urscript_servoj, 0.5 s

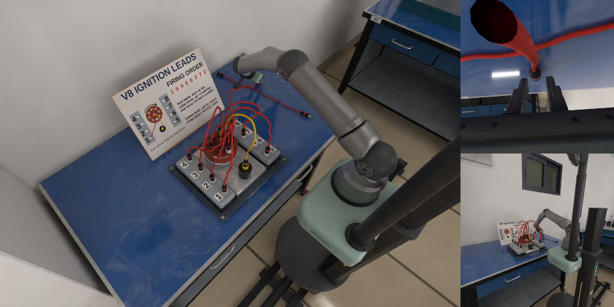R joints 3 65 -9 65 -42 51 -71, 700 -242 833, 2 -65 -76, 100 3 0, 26. Torso joints 527. Base. Camera 19 626 1768, 41 -40 -82, -70 -72 0
servoj([0.0596, 1.1428, -0.1651, 1.1265, -0.7335, 0.8980, -1.2473])
rq_move(195)
set_torso([0.527])
set_base([0.000, 0.000, 0.0000])

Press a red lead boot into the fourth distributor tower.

servoj([0.0527, 1.1667, -0.1751, 1.1263, -0.7415, 0.8778, -1.2204])
